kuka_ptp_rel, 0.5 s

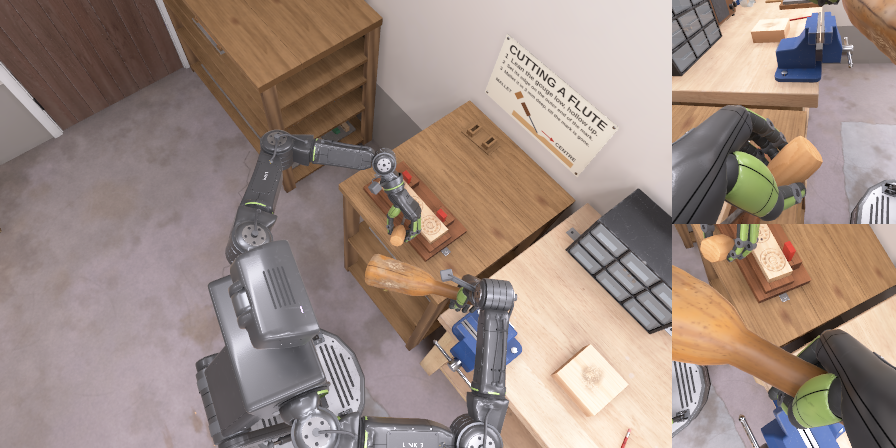R joints 86 28 -71 90 90 -91 19, 467 -65 1075, -39 -17 -91, 63 67 -40, 0, tips 13 48 120, 21 43 122, 4 45 122, -12 46 118, -27 47 108. L joints 66 61 -72 94 120 -60 -22, 449 201 977, -36 -35 -87, -65 76 -3, 32, tips 17 -23 124, 19 -71 125, 4 -69 125, -13 -64 122, -27 -66 109. Torso joints 464. Base. Camera 94 -264 2278, 14 39 -91, 93 -38 -2

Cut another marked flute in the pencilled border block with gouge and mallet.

R: PTP_REL {A1 1.49, A2 0.29, A3 -1.67, A4 -0.33, A5 1.35, A6 0.91, A7 -0.21}
L: PTP_REL {A1 0.26, A2 0.06, A3 0.10, A4 0.05, A5 0.08, A6 -0.27, A7 0.21}
L: GRIP(17.0)
L: SET_ring({ring_x 0.4, ring_y 2.5, ring_z -0.3})
SET_torso({t1 -2.8})
